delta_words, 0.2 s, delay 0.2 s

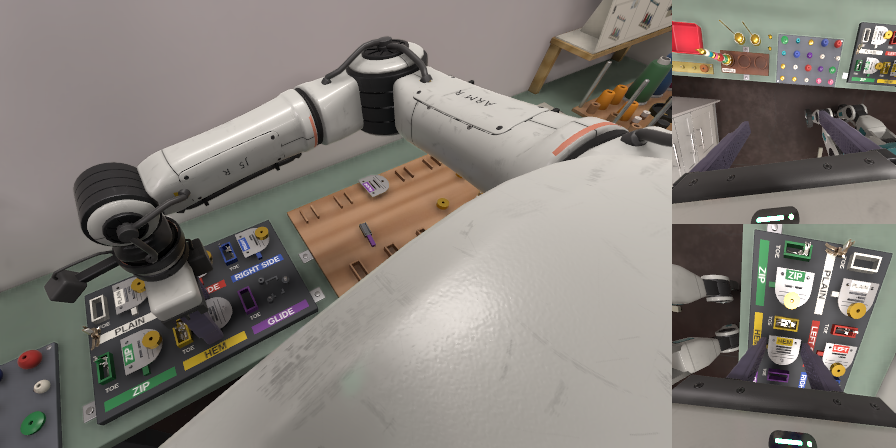R -202 486 200, 0 100 0, -49 0 87, 64. L -505 207 -144, 0 100 0, 74 0 67, 128. Base. Head -42 52. Camera 511, 0 79 61, 100 0 0

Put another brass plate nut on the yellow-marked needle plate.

R right 6 up 35 away 3 ccw 1 close 31 B500500500
